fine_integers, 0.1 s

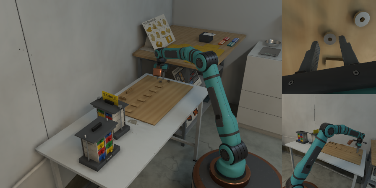R 617 -659 53, 0 0 -100, -100 7 0, 38. Base. Camera 350 1400 1045, 18 -86 -48, -98 -20 -2
61690,-65909,5316,-21474,22926,-51,3779,0,0,0

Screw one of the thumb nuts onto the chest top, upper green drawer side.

61578,-65875,4543,-21469,22926,-45,3779,-4,4,1
